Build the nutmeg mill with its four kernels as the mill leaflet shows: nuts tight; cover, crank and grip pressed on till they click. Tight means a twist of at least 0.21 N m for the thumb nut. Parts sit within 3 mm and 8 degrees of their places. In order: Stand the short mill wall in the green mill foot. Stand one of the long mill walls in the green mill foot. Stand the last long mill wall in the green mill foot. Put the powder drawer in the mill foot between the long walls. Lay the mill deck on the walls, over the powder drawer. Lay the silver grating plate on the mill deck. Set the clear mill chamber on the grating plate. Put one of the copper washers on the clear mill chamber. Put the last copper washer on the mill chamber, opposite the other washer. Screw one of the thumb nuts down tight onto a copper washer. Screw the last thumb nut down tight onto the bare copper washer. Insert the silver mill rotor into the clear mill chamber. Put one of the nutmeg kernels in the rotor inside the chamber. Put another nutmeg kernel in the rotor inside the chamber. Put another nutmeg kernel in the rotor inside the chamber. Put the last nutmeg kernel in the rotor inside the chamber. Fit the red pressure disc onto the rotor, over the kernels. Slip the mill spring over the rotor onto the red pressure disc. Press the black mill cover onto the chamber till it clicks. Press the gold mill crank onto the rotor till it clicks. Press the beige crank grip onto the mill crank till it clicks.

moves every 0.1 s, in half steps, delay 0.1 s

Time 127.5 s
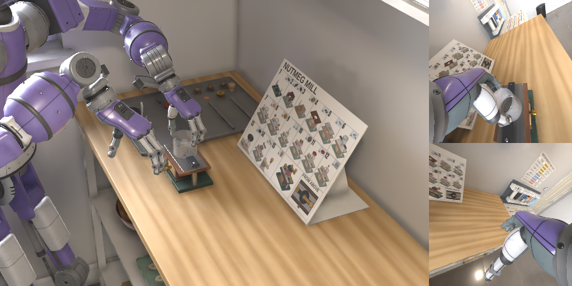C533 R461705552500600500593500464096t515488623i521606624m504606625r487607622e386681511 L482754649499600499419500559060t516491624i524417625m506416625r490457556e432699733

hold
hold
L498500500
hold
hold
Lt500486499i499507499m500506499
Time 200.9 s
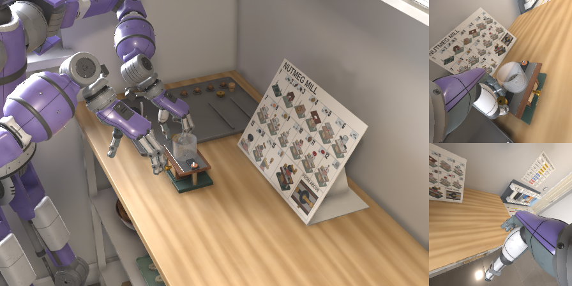C533 R461705552500600500593500464096t515488623i521606624m504606625r487607622e386681511 L475761664500600500401500511022t517472624i523436625m506434625r490460559e436682735

L502500500500392500500
L502500500502388500500t499498500i500499500m501501500r500500507
L500500500502388500500t499492498i500502500m500503499r500500505
L498500499502390500500t500487497i500505500m500506499r500499501e547538425
L500498498502410500500t501486496i499506499m500506498r500500497
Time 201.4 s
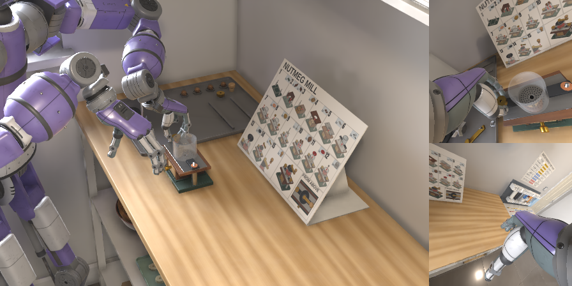C533 R461705552500600500593500464096t515488623i521606624m504606625r487607622e387681511 L475761664500600499439500421021t515470624i524435625m506434625r490460564e452693716

L500498500502440500500r500500497
L500500500500474500500i499506498m500507498r500500497
L500500500500510500500r500500497
L500500500500556500500t502488497r500499497
L500500500500596500500r500499497e474464554
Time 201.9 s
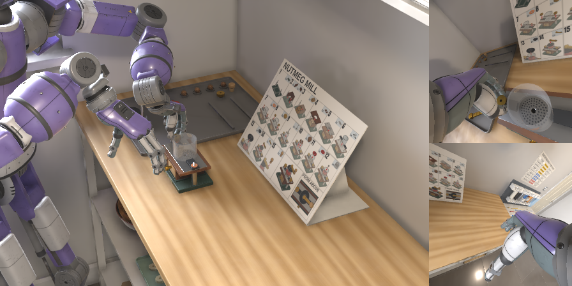C533 R461705552500600500593500464096t515488623i521606624m504606625r487607622e386681511 L475761664500600500452500412020t516470624i523436625m506434625r490459559e454695712

L500500500500614500500
L500500500500616500500
L500500500500614500500r500499499
L502498500500608500500t500490497i500504499m500504498
L502498500498576499500t500497500i500501500m500501500
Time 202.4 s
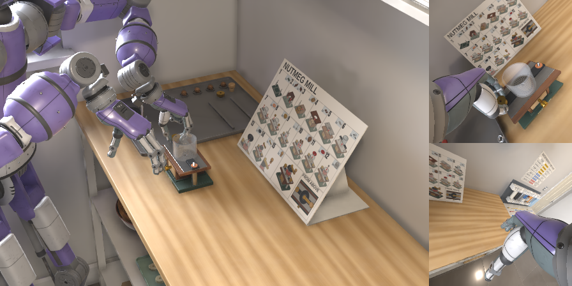C533 R461705552500600500593500464096t515488623i521606624m504606625r487607622e386681511 L474761664500600501400500506019t517470624i524436625m506435625r490458556e438683734

L502498500498532499500t500501500i500499500m500499500r500501501
L502500500498468500500i500498500m500498500
L502502500498416500500t499501500i500498500m500498500e558528451
L502502500500394500500t500501500i500498500m500498500
L502498500500388500500t499500500i500501500r500501509
